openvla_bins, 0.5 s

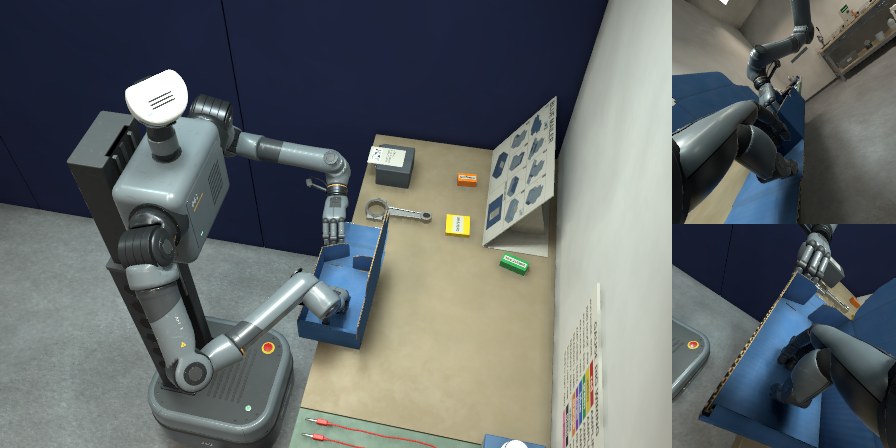R -16 252 1855, 0 70 71, 32 -67 67, 32, tips 17 23 123, 26 71 124, 6 71 124, -15 71 121. L -14 52 2002, 3 94 34, 7 -34 94, 31, tips 17 -23 124, 26 -70 125, 6 -71 124, -15 -70 121. Base. Camera 2406, -2 -64 -77

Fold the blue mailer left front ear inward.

128 128 128 128 128 128 91 128 128 128 128 128 129 128 128 128 128 128 128 142 170 91 130 151 161 83 128 128 128 128 128 128 128 128 128 128 128 128 128 128 128
